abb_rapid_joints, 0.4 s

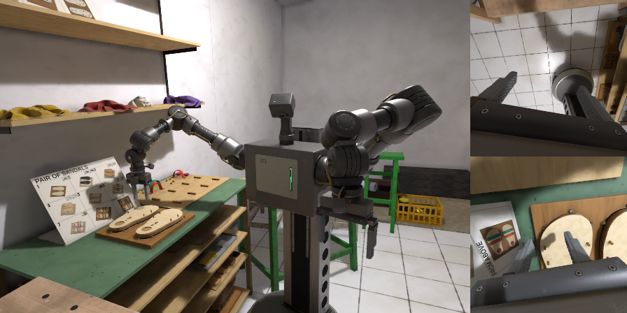R joints -31 131 10 95 -60 32 93, 460 -561 91, -2 -1 -100, -44 90 0, 56. L joints -25 137 29 105 -72 39 134, 456 439 191, 0 0 -100, 0 -100 0, 110. Torso joints 612. Base. Camera 1096 707 568, -70 -68 -22, -69 72 -5
T_ROB_R: MoveAbsJ [-31.0,131.5,10.1,94.6,-60.1,32.2,92.7], vmax, fine, tool0;
T_ROB_R: g_MoveTo 55.7;
T_ROB_L: MoveAbsJ [-24.7,137.2,28.5,105.1,-71.8,38.7,133.8], vmax, fine, tool0;
T_ROB_L: g_MoveTo 110.0;
Set_torso [612.3];
Set_base [0.0,0.0,0.0];

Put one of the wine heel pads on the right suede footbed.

T_ROB_R: MoveAbsJ [-10.5,123.5,-7.1,100.3,-67.8,28.2,77.9], vmax, fine, tool0;
T_ROB_L: MoveAbsJ [-24.8,137.2,28.5,105.1,-71.8,38.6,133.8], vmax, fine, tool0;
